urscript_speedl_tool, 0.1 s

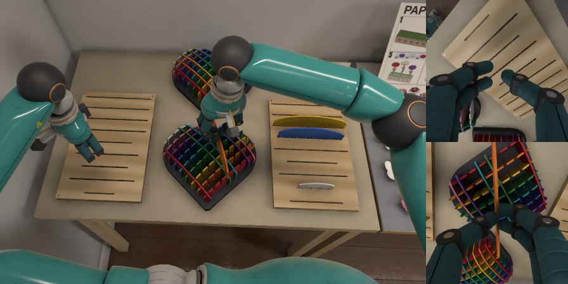R 21 657 367, -7 100 -3, -96 -7 -26, 0, tips 0 -7 145, 12 8 146, -12 7 146. L -271 677 336, 0 100 1, -68 -1 73, 10, tips 0 14 146, 12 -13 146, -12 -13 147. Base. Camera 819, 1 89 46, 100 -1 0

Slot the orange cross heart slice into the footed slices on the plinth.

speedl(in_tool([0.006, 0.222, 0.039, 0.00, 0.09, -1.40]), a=5) # right
rq_move(255) # right
set_thumb([0.000, 0.000, 0.000]) # right
set_index([0.000, 0.000, 0.000]) # right
set_middle([0.000, 0.000, 0.000]) # right
speedl(in_tool([0.000, 0.000, 0.000, 0.00, 0.00, 0.00]), a=5) # left
rq_move(235) # left
set_thumb([0.000, 0.000, 0.000]) # left
set_index([0.000, 0.000, 0.000]) # left
set_middle([0.000, 0.000, 0.000]) # left
set_base([0.000, 0.000, 0.00])
